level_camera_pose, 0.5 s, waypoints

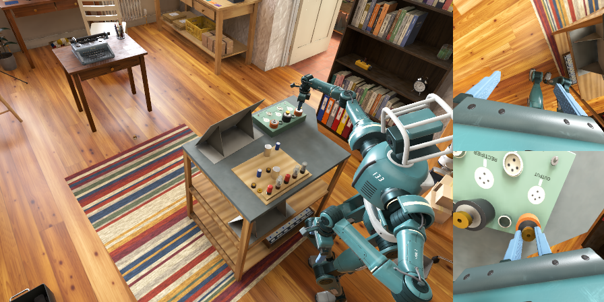R 553 1168 1623, 0 100 0, 39 0 92, 26. L 411 1074 571, 0 100 0, 1 0 100, 110. Base. Camera 1282, 4 70 71, 100 -5 0
R638792656500600500539500592026 L603768393500600500501500600110 B500500500

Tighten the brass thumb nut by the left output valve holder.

R638792656500600500470500595033 L603768393500600499501501600110
